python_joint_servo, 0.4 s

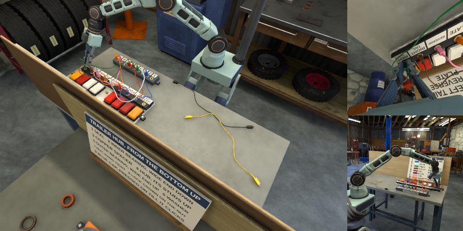R joints 54 46 -3 63 27 50 -52, 516 -554 64, 47 -14 -87, 29 96 1, 11. Torso joints 243. Base. Camera 1013 354 836, -50 -31 -81, -56 83 3
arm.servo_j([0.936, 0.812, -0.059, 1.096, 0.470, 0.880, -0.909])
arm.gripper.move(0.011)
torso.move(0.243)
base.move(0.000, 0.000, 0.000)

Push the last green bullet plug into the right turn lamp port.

arm.gripper.move(0.026)
